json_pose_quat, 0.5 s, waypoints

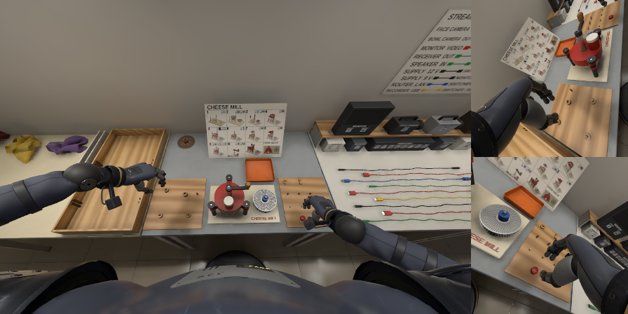R 327 -299 954, 0 1 -100, 100 0 0, 30, tips 15 25 124, 23 69 126, 6 69 125, -10 40 66, -21 39 59. L 384 295 1073, 1 0 -100, -71 70 -1, 27, tips 15 -26 125, 23 -68 125, 6 -68 125, -10 -40 66, -22 -39 60. Base. Head 0 54. Camera 123 0 1626, 58 0 -81, 0 -100 0
{"right": {"position": [0.327, -0.299, 0.954], "rotation": [0.003, -0.707, -0.707, -0.006], "gripper": 0.030, "thumb": [0.015, 0.025, 0.124], "index": [0.023, 0.069, 0.126], "middle": [0.006, 0.069, 0.125], "ring": [-0.010, 0.040, 0.066], "little": [-0.021, 0.039, 0.059]}, "left": {"position": [0.384, 0.295, 1.073], "rotation": [0.002, -0.385, 0.923, -0.003], "gripper": 0.027, "thumb": [0.015, -0.026, 0.125], "index": [0.023, -0.068, 0.125], "middle": [0.006, -0.068, 0.125], "ring": [-0.010, -0.040, 0.066], "little": [-0.022, -0.039, 0.060]}, "base": [0.000, 0.000, 0.000], "head": [0.000, 0.948]}

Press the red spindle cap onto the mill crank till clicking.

{"right": {"position": [0.326, -0.303, 0.904], "rotation": [0.001, -0.710, -0.704, -0.004], "index": [0.023, 0.070, 0.126], "middle": [0.006, 0.069, 0.126]}, "left": {"gripper": 0.028, "index": [0.024, -0.068, 0.125], "ring": [-0.010, -0.040, 0.065], "little": [-0.021, -0.039, 0.060]}}
